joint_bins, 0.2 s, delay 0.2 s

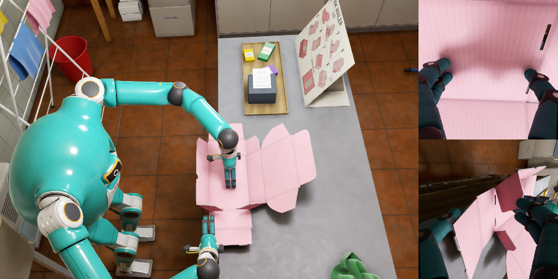R joints 52 61 -17 93 109 -83 -63, 499 -206 77, -3 74 -67, -3 67 74, 81, tips 0 -50 145, 12 48 146, -12 48 147. L joints 91 32 -56 73 72 -96 -33, 570 58 18, 0 -1 -100, -2 100 -1, 109, tips 0 64 146, 12 -63 147, -12 -63 147. Torso joints 424. Base. Camera 599 -673 1386, -7 54 -84, 100 2 -7

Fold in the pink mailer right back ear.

140 125 123 137 123 128 148 162 128 128 128 128 128 128 128 128 128 128 128 128 128 128 128 128 227 128 129 127 128 128 128 128 128 128 128 128 128 128
